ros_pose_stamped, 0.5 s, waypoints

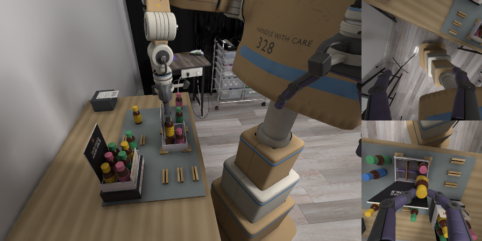R 373 -200 181, -1 0 -100, 32 95 -1, 18, tips 0 -18 146, 0 17 146. L 242 193 375, 0 0 -100, 0 -100 0, 126, tips 0 75 146, 0 -74 147. Base. Camera 564 300 591, -34 -70 -63, -88 47 -4
right_pose: {position: {x: 0.3735, y: -0.2003, z: 0.1808}, orientation: {x: -0.164, y: -0.986, z: 0.002, w: 0.003}}
right_gripper: {position: 0.0179}
right_thumb: {thumb_x: 0.0000, thumb_y: -0.0179, thumb_z: 0.1456}
right_index: {index_x: 0.0000, index_y: 0.0166, index_z: 0.1459}
left_pose: {position: {x: 0.2423, y: 0.1928, z: 0.3755}, orientation: {x: -1.000, y: -0.001, z: 0.001, w: 0.000}}
left_gripper: {position: 0.1261}
left_thumb: {thumb_x: 0.0000, thumb_y: 0.0746, thumb_z: 0.1460}
left_index: {index_x: 0.0000, index_y: -0.0740, index_z: 0.1466}
base: {forward: 0.0000, left: 0.0000, turn_left: 0.000}

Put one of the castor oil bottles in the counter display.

right_pose: {position: {x: 0.3764, y: -0.1992, z: 0.1561}, orientation: {x: -0.162, y: -0.987, z: 0.000, w: -0.001}}
right_gripper: {position: 0.0032}
right_thumb: {thumb_x: 0.0000, thumb_y: -0.0061, thumb_z: 0.1411}
right_index: {index_x: 0.0000, index_y: -0.0013, index_z: 0.1382}
left_pose: {position: {x: 0.2420, y: 0.1923, z: 0.3756}, orientation: {x: -1.000, y: 0.000, z: 0.001, w: 0.000}}
